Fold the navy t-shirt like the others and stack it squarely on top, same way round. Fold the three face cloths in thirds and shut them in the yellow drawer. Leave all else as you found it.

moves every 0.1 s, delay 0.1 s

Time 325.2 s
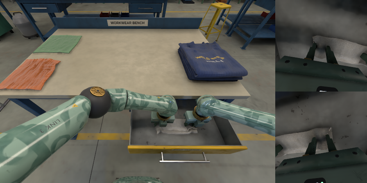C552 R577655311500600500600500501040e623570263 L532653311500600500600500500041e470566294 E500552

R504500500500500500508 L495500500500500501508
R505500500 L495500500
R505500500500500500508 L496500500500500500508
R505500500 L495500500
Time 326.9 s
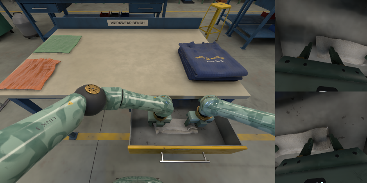C552 R580655311500600500600500501056e624569262 L529654311500600500600500500057e466566295 E500552

R501488500 L498488500
R501485500 L498486500
R501484500 L498485500
R502481499 L498481499
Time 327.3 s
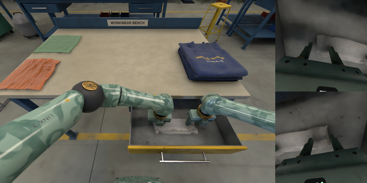C552 R580650311500600500600500501056e625566261 L528649311500600500600500500057e464562297 E500552

R503476499 L497476499
R504474499 L496474500
R503476499 L496476500
R502485500 L498485500
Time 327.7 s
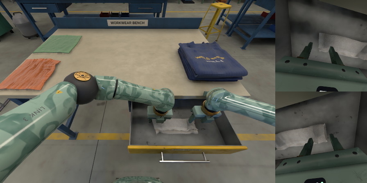C552 R582640311500600500600500501056e628561260 L527639311500600500600500500057e461555301 E500552

hold
hold
L500500499
R499496500500499500497 L500497499500500500497
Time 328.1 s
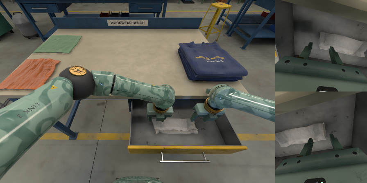C552 R582638311500600500600500501056e629561260 L527636311500600500600500500057e460554301 E500552

R495481500500497500500 L497483500500503500500
R492465500500494499500 L495467500500506500500
R489458499500493499500 L494460500500507500500
R489458499500493500497 L493460500500507501497
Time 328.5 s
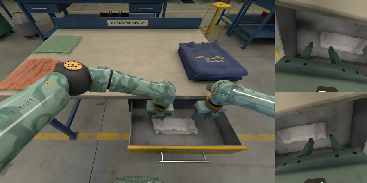C552 R580628311500600500600500507053e630556261 L525627311501600500600499494054e457547303 E500552

R489458499500492500500 L494460500500508501500
R489459500500492500500 L493462500499508501500
R484468502500489500500 L487470503499511500500
R479478505500486500500 L481478507499514500497
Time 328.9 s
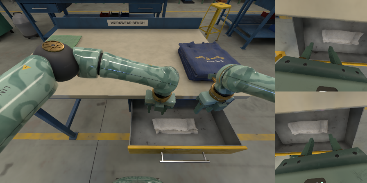C552 R575612312500600501599500517050e630552263 L523612311500600500599500483051e453538305 E500552

R477483506499484500500 L480483508499515501500
R477483506499484500496 L480483508500516501500
R477483506500484500500 L480482508500516500500
R477483505500484500500 L479483508500516500500
